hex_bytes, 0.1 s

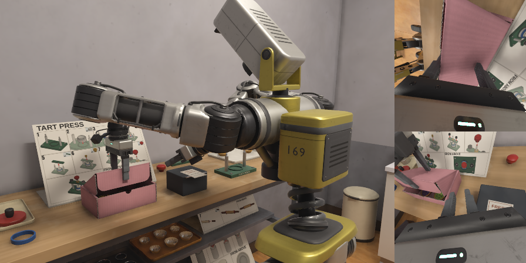R -94 301 1058, -76 53 37, 43 0 90, 22. L -262 322 992, 1 100 -2, -64 3 77, 73. Base. Camera 434, 0 18 98, 100 0 0

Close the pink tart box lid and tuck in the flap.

800800800800800800CCA7FE7F382E7768047FE57B800800800
